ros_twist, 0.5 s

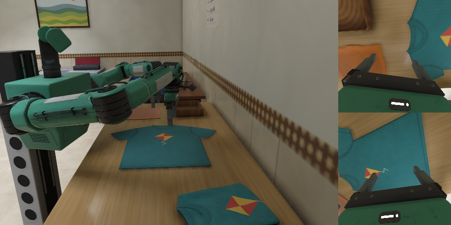R 578 34 151, 0 0 -100, 2 -100 0, 107. L 414 404 118, 0 0 -100, -2 -100 0, 107. Base. Camera 765 -989 497, -18 94 -29, 98 19 -2

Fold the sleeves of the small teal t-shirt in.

right_twist: {linear: {x: 0.020, y: -0.028, z: -0.019}, angular: {x: 0.01, y: 0.00, z: 0.42}}
right_gripper: {position: 0.095}
left_twist: {linear: {x: 0.035, y: -0.019, z: -0.012}, angular: {x: 0.01, y: -0.01, z: -0.31}}
left_gripper: {position: 0.095}
cmd_vel: {linear: {x: 0.000, y: 0.000}, angular: {z: 0.000}}
